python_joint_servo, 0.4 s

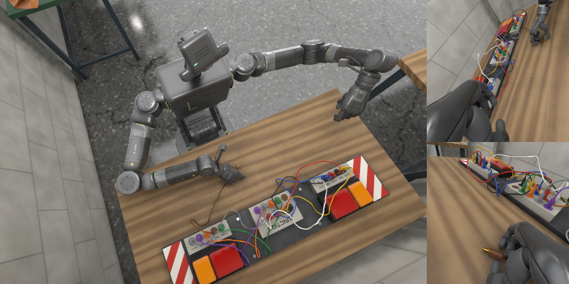R joints 87 37 -87 120 59 -53 67, 432 24 822, -20 34 -92, 87 50 0, 15, tips 17 26 106, 17 68 108, 6 43 74, -10 40 66, -21 39 59. L joints 84 82 -36 87 110 -99 -33, 419 473 1041, 0 0 -100, -70 71 0, 15, tips 17 -25 106, 17 -68 108, 6 -43 75, -10 -40 66, -21 -39 60. Torso joints 181. Base. Camera 555 -112 1781, -30 9 -95, 41 91 -4
right.servo_j([1.525, 0.646, -1.519, 2.086, 1.024, -0.923, 1.166])
right.gripper.move(0.015)
right.move_thumb(0.017, 0.026, 0.106)
right.move_index(0.017, 0.068, 0.108)
right.move_middle(0.006, 0.043, 0.074)
right.move_ring(-0.010, 0.040, 0.066)
right.move_little(-0.021, 0.039, 0.059)
left.servo_j([1.472, 1.433, -0.636, 1.518, 1.917, -1.724, -0.576])
left.gripper.move(0.015)
left.move_thumb(0.017, -0.025, 0.106)
left.move_index(0.017, -0.068, 0.108)
left.move_middle(0.006, -0.043, 0.075)
left.move_ring(-0.010, -0.040, 0.066)
left.move_little(-0.021, -0.039, 0.060)
torso.move(0.181)
base.move(0.000, 0.000, 0.000)

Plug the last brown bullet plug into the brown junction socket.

right.servo_j([1.515, 0.644, -1.535, 2.078, 1.004, -0.907, 1.169])
right.gripper.move(0.014)
right.move_thumb(0.017, 0.027, 0.106)
right.move_index(0.017, 0.067, 0.107)
right.move_middle(0.006, 0.044, 0.075)
left.servo_j([1.470, 1.433, -0.638, 1.518, 1.916, -1.722, -0.577])
left.gripper.move(0.016)
left.move_thumb(0.017, -0.026, 0.106)
left.move_middle(0.006, -0.044, 0.075)
left.move_little(-0.021, -0.038, 0.060)
